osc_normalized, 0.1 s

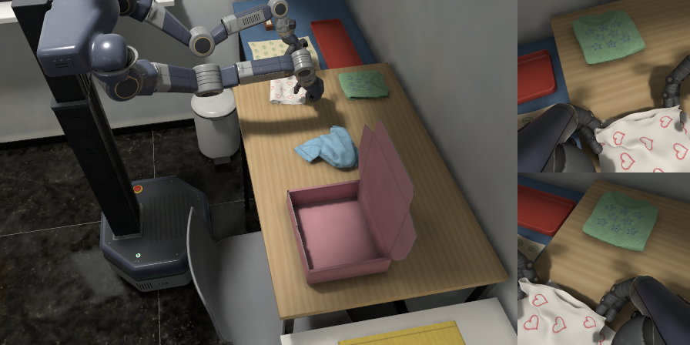R 658 -4 900, -33 42 -84, 93 0 -36, 37, tips 15 21 124, 24 73 125, 7 73 125, -10 40 66, -21 39 59. L 646 124 898, -33 -42 -84, -93 0 37, 39, tips 15 -21 124, 21 -81 126, 4 -68 125, -10 -40 66, -21 -40 59. Base. Camera 296 -1223 1996, 10 62 -78, 98 -17 -1

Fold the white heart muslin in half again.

[0.018, -0.005, 0.017, -0.019, -0.027, 0.000, 0.23, 0.000, 0.000, 0.000, 0.000, 0.000, 0.000, 0.000, 0.000, 0.000, 0.000, 0.000, 0.000, 0.000, 0.000, 0.000, 0.016, 0.026, 0.011, 0.005, -0.018, 0.000, 0.20, 0.000, 0.000, 0.000, 0.000, 0.000, 0.000, 0.000, 0.000, 0.000, 0.000, 0.000, 0.000, 0.000, 0.000, 0.000, 0.000, 0.000, 0.000]
